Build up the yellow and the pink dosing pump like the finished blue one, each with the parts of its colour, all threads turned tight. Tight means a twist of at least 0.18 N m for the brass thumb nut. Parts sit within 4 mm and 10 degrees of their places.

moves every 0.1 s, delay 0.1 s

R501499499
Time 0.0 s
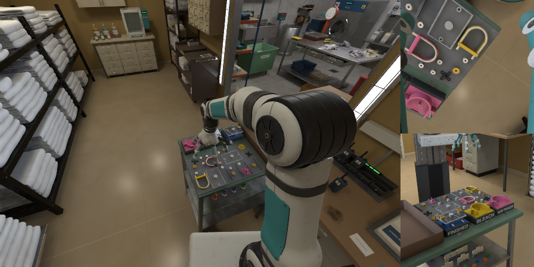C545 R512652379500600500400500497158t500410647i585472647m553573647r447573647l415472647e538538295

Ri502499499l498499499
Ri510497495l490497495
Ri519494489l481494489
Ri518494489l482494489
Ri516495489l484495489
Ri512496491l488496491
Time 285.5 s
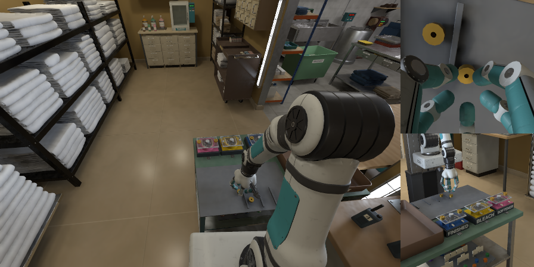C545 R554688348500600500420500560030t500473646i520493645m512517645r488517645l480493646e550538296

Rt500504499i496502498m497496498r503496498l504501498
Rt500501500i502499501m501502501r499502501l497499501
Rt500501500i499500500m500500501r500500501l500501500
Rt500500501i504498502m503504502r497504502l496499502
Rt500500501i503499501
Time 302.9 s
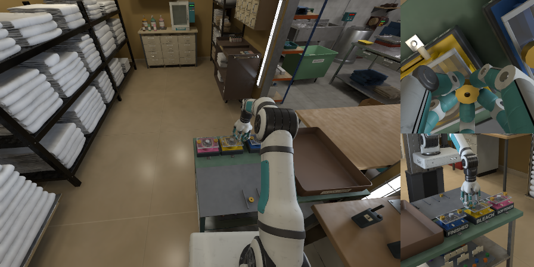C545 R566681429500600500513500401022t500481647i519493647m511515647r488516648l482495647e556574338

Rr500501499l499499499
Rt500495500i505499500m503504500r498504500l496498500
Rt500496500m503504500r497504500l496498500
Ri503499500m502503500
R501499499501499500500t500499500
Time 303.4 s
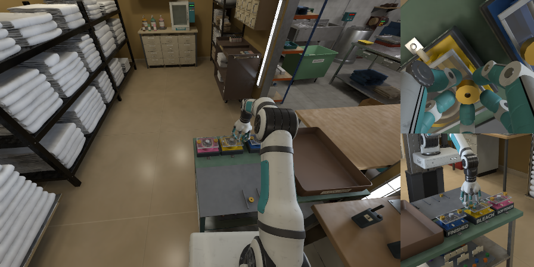C545 R566681429500600500511500401031t500477646i523492646m514519646r486519647l478493646e556574338

R501499499501490500500
R501498499500477500500i500501500
R501498499500464500500
R500499499500454500500
R500499499500450500500
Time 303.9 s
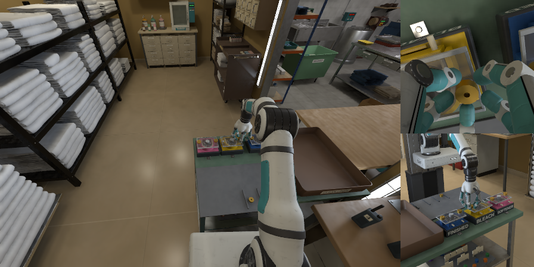C545 R566681429500600500560500420032t500476646i523493646m514519646r485520647l477493647e556574338

R501499499500449500500
R501499499500448500500
R501499499500448500500
R500499499500449500500
R500499499500449500500
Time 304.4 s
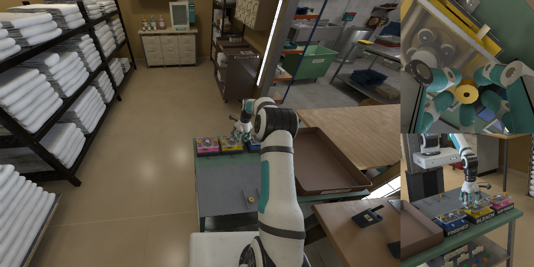C545 R566681429500600500600500496032t500476646i523493646m514519646r485520647l477493647e556574338

R500499499500448500500
R501499498500448500500
R501499498500449500500
R501499499500449500500
R500499500500448500500
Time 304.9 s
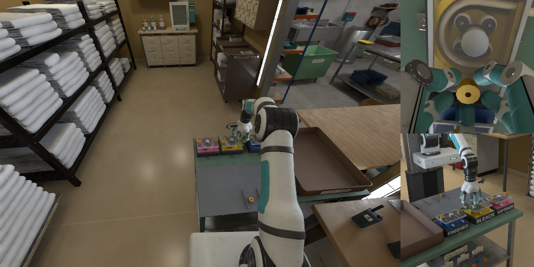C545 R566681429500600500550500587032t500476646i523493646m514519646r485520647l477493647e556574338

R500499499500448500500
R500499499500449500500
R501499499500449500500
R501499499500448500500
R501499499500448500500
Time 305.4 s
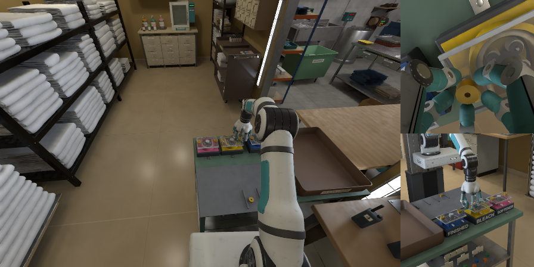C545 R566681429500600500454500589032t500476646i523493646m514519646r485520647l477493647e556574338

R500499499500449500500
R500499499500449500500
R500499499500448500500
R501499499500448500500
R501499499500449500500
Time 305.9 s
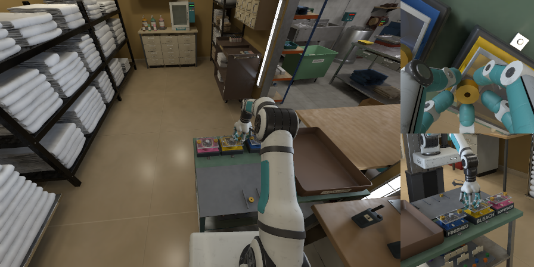C545 R566681429500600500401500510032t500476646i523493646m514519646r485520647l477493647e556574338

R500499498500449500500
R500499498500448500500
R501499499501448500500
R501499499501449500500i501499500r501499499
R500499499500455500500t500503500i498500500m498497500r503496499l504501500
